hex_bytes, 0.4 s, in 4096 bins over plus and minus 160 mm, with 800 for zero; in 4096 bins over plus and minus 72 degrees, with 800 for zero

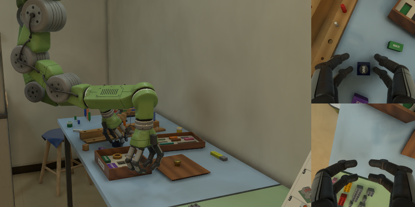R -34 481 1143, 1 100 0, 70 0 71, 23, tips 18 -19 130, 18 20 130, -18 19 130, -18 -19 130. L -174 542 1658, 26 91 32, 78 0 -63, 58, tips 18 33 147, 18 -41 147, -18 -33 147, -18 33 147. Base. Camera 572, 0 21 98, 100 -1 0

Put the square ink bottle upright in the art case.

7FC804803800800800D1080080080080080080080080080080080080081F8098227FC7387FA99E8008007F38008248018008117F88008077F4800800800
